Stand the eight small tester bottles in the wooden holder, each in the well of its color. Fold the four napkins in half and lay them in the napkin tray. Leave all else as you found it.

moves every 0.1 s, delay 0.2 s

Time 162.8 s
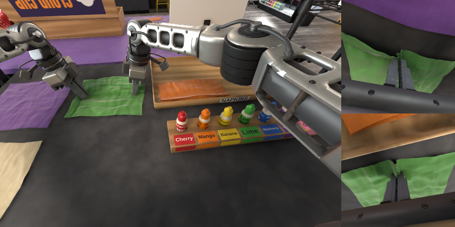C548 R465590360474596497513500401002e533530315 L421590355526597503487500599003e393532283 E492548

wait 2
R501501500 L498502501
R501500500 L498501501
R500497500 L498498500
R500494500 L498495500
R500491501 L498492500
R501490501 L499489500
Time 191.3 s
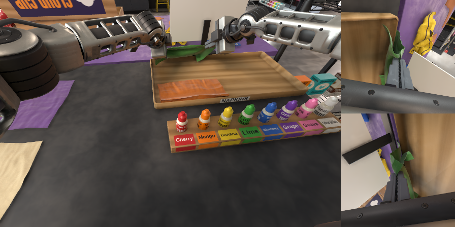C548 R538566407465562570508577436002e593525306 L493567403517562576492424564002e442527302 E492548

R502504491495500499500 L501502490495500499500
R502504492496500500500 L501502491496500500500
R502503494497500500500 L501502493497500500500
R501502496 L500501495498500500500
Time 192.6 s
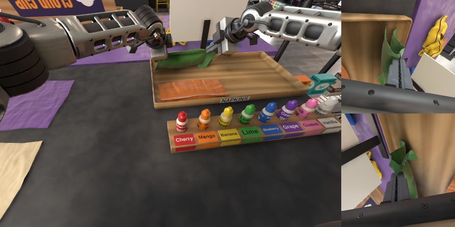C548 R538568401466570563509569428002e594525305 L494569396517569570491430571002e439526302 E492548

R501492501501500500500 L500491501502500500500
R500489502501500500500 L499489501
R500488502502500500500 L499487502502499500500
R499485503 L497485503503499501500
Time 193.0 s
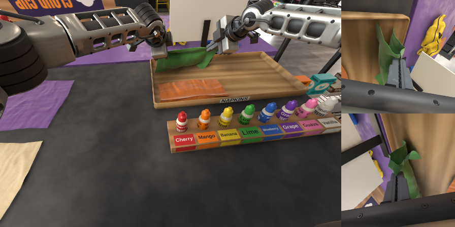C548 R538565402465569564509570430002e594523305 L494566397517568571491429570002e439524302 E492548

R498484504503501500500 L495484505504500501500
R494483506505501501500 L491484507505501501500
R491484508506500501500 L487484510507501500500
R488485511507500501500 L484486512508501500500
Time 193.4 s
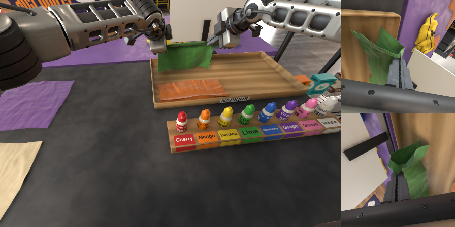C548 R538559403465566567509573432002e594521305 L493560398517565574492426567002e437522302 E492548

R485487513508500501500 L482489514508500501500
R484491515508500501500 L480493515508499501500
R483494515508501501500 L480496516509499501500
R482497515509501501500 L480500517508499502500
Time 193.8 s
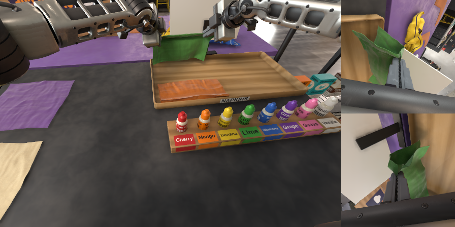C548 R532553408464558573508580440002e590520307 L487554403517556581493419558002e433521301 E492548

R482500516509500501500 L479502517508499502500
R483502516509500501500 L480502517508499502500
R482501516509501501500 L480502518508499501500
R482501515509501501500 L480501517508499501500
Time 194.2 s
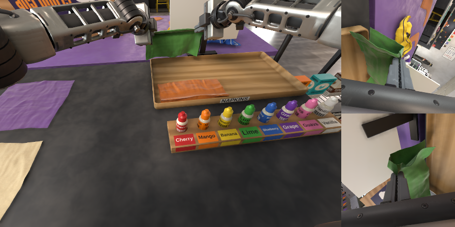C548 R524552414463548579506587450002e583522311 L479554410516547587494412548002e432524301 E492548

R483501515508500501500 L480502517508500501500
R484502514508500501500 L481502516508500502500
R485501514508501501500 L484503515508499502500
R488503512507501501500 L487504513506498501500
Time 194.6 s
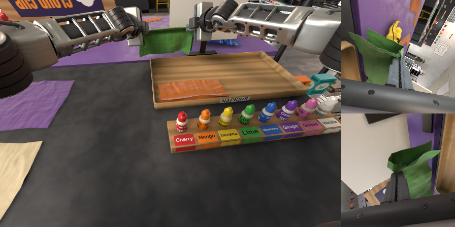C548 R516552420462538585505592461002e575526314 L471554418516537592495407538002e433528302 E492548

R491505509506501500500 L492508510505498501500
R495508506504500500500 L496510507504499501500
R498511504503500500500 L498513505503499500500
R499512502 L499512504502499500500
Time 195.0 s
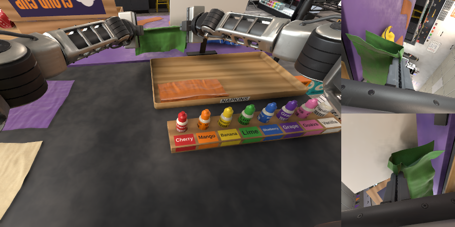C548 R511554425463529588504595470002e569532316 L466557422513529595497404529002e437533302 E492548

R500512501501500501500 L500512502
R500510500501500501500 L500509501
R500508500 L500509500
R500507500 L500507500
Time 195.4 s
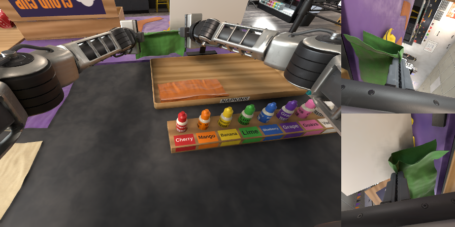C548 R511558426462527589503596472002e568536315 L466562424512527596496404527002e441537302 E492548

R500505500 L500505500
R500504500 L500504500
L500503500
R500501500
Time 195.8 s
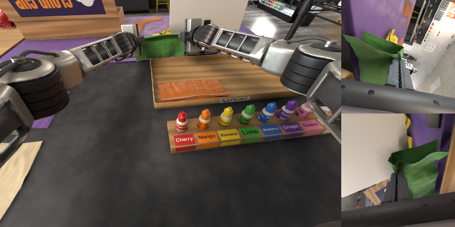C548 R510561426462527589503596473002e568538315 L466565424512527596496404527002e442539302 E492548

hold
hold
hold
hold
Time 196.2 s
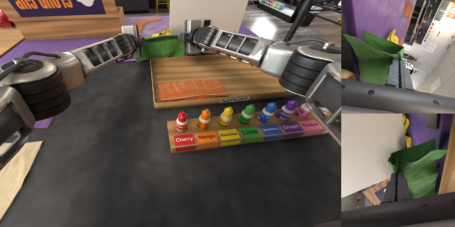C548 R510562425462527589503596473002e568539315 L466565424512527596496404527002e442539302 E492548

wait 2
Re501504498
Re500510498
Re499513498
Re498514498
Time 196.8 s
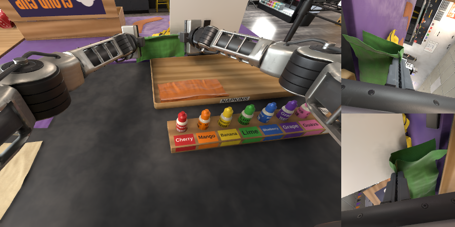C548 R510562425462527589503596473002e568541315 L466565424512527596496404527002e442539302 E492548

Re497514498
Re496515498
Re496514497
R501500501 L500500500
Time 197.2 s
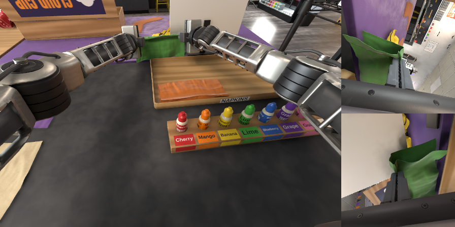C548 R510562425462527589503596472002e567546314 L466565424512527596496404527002e442539302 E492548

R503500501 L502500500
R505499501 L504500500
R507500501 L507501500
R508500501 L509501499499501500500
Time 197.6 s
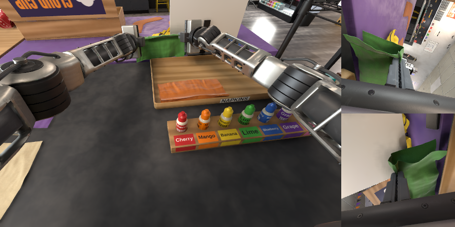C548 R511562426462527589503596473002e567548314 L467565424512527596496404527002e443539302 E492548

R510500501 L511501499
R512500501499500500500 L512499499500501500500
R515500502 L514500499500501499500
R515501502 L515501498
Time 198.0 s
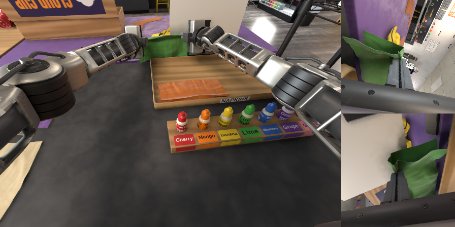C548 R515562426462527589503596472002e569547313 L471565423513527595497404528002e446539302 E492548

R515501502499500500500 L515501498499501500500
R515501502 L516501498
R515500502 L515500498500501500500
R515501502 L515501498500501499500
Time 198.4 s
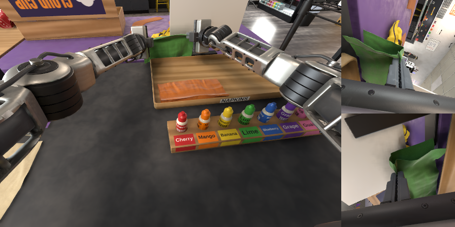C548 R521562427462528588503596471002e573545313 L477566422515528595496404529002e450539302 E492548

R514501502499500499500 L515500498499501499500
R514501501 L515500497499501500500
R515500501 L515500497500501500500
R514500501 L514501497500502499500
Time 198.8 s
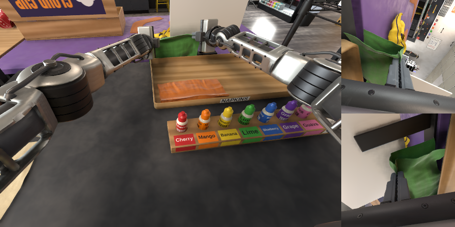C548 R527562428462529588504595470002e576544312 L483566421517529594496405530002e454539301 E492548

R514500501 L514501496
R511501498498500500500 L511500496498501500500
R509502496496500500500 L508500495497500500500
R505502494495500500500 L505501493496500499500
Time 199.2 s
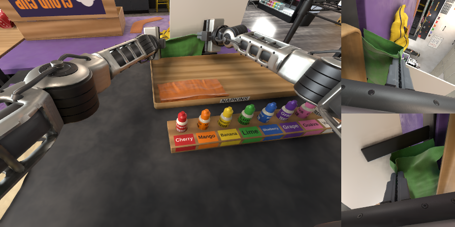C548 R533563428463530588504595470002e579543311 L489566420519529594496405530002e456539301 E492548

R503503492495500499500 L503502492495499499500
R503503490495500499500 L502502492494499500500
R503503489495500499500 L502502491494500500500
R502504490494500499500e507502496 L501502491494500500500
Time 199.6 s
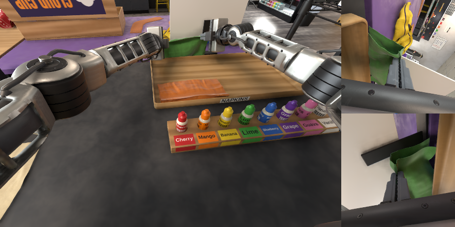C548 R535564425463536585505593463002e582542310 L492567417518535592495407537002e451537302 E492548

R501505490494500499500e505504497 L501503491494499499500
R502505490494500499500e506501497 L501503491494499499500
R502504490494500499500e506500497 L502504491494499500500
R501505490494500499500e505499498 L501504491494499500500
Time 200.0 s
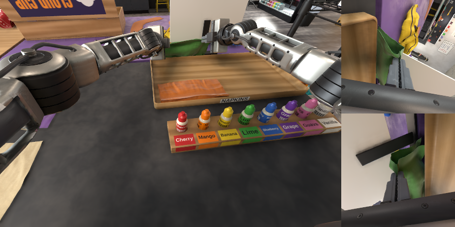C548 R536566420463543582506589455002e585543309 L492568413518543588494411545002e447535302 E492548

R502506491495500499500 L501504491494500500500
R501505491495500500500 L501504491495500500500
R501506490494500500500 L501505492494499500500
R501507490494500499500 L500506492494499499500
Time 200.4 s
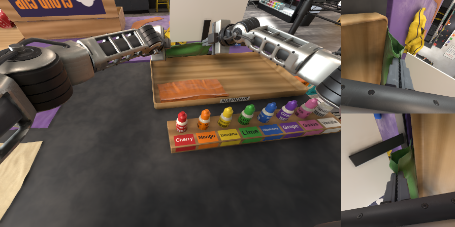C548 R537567416464550579507585449002e588542308 L493570409518550585494415552002e444534302 E492548

R501507491494500499500 L501506492494499499500
R501506492495500499500 L500506493495499500500
R501506493495500499500 L501505494495500500500
R501505494496500499500 L500504495496500500500
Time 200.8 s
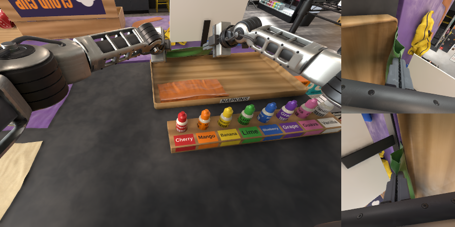C548 R537570412464557574507581441002e589542307 L493572406517557580492419559002e443533302 E492548

R500505495496500499500 L500504496496499500500
R500504496497500500500 L500504496497499500500
R500503497497500500500 L500503497498500500500
R501502498 L499502498498500500500
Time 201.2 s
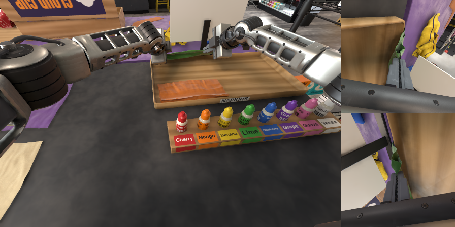C548 R537573410465562570508577437002e589542307 L493574404516562577492423563002e443533302 E492548

R500501498 L500501498
hold
hold
hold
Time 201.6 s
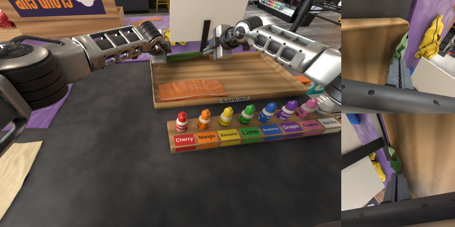C548 R537573409465563569508576435002e590542307 L493575403517563576492424565002e443533302 E492548

hold
R501501500499500500500 L500501500
R501502499 L500502499499500500500
R501503497498500500500 L501503497498500500500
R501504495497500499500 L501504495497500500500
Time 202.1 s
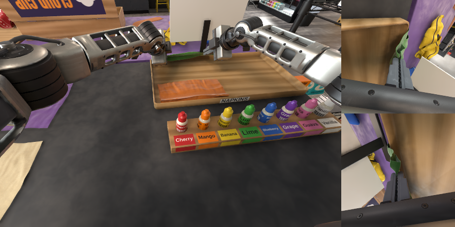C548 R538574409465564569508575435002e590542307 L493575403517564575492425565002e443533302 E492548

R501506493497500499500 L501505493497500499500
R501507492496500499500 L500506492496500499500
R502508491495500499500 L500507491495500500500
R501508490495500500500 L501508491495500500500e498497500
